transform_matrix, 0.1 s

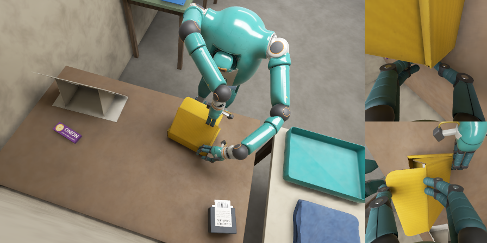R 491 98 219, 2 0 -100, 100 -1 2, 70, tips 0 -84 142, 12 3 143, -12 3 143. L 614 121 65, 13 -67 -73, 13 74 -66, 26, tips 0 22 145, 12 -20 147, -12 -21 146. Base. Camera 1024 154 1146, -44 -18 -88, -46 89 5
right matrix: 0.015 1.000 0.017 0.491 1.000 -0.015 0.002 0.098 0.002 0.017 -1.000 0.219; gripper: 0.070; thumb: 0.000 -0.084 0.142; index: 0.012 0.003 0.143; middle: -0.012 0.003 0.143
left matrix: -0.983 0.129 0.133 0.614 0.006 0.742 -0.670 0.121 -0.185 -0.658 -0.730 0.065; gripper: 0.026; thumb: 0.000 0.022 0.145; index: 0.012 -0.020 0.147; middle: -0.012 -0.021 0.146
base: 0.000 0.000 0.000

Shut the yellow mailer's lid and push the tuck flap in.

right matrix: 0.023 0.997 0.070 0.493 1.000 -0.024 0.003 0.097 0.005 0.069 -0.998 0.210; gripper: 0.055; thumb: 0.000 -0.062 0.151
left matrix: -0.982 0.137 0.127 0.612 0.017 0.741 -0.671 0.121 -0.186 -0.657 -0.730 0.065; gripper: 0.027; thumb: 0.000 0.023 0.146; index: 0.012 -0.022 0.146; middle: -0.012 -0.020 0.146
